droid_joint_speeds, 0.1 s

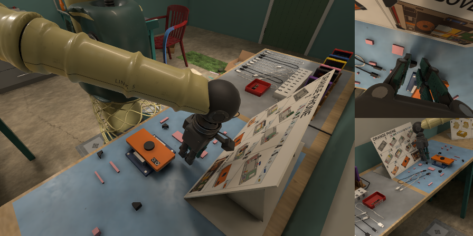R joints 126 34 47 94 -49 -82 41, 740 -195 45, -26 0 -97, 0 -100 0, 24. Torso joints 419. Base. Camera 947 -449 480, -53 52 -67, 70 71 -1

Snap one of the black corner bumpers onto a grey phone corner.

[-0.02, 0.00, -0.02, 0.02, -0.01, 0.05, 0.00, 0.78, 0.000, 0.000, 0.000, 0.00]
